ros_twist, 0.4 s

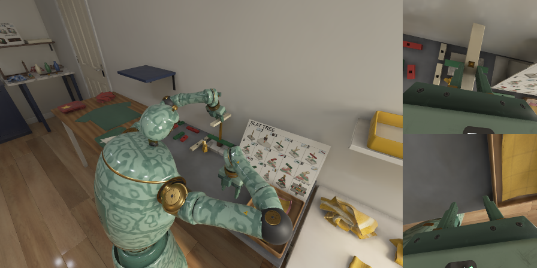R 393 -247 102, 0 0 -100, 21 -98 0, 59. L 646 118 239, 47 11 -87, 21 -98 -1, 27. Base. Camera -44 -625 789, 50 67 -55, 80 -60 -1

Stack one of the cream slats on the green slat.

right_twist: {linear: {x: 0.000, y: 0.000, z: 0.000}, angular: {x: 0.00, y: 0.00, z: 0.00}}
right_gripper: {position: 0.059}
left_twist: {linear: {x: 0.000, y: 0.000, z: -0.063}, angular: {x: 0.00, y: 0.00, z: 0.00}}
left_gripper: {position: 0.023}
cmd_vel: {linear: {x: 0.000, y: 0.000}, angular: {z: 0.000}}
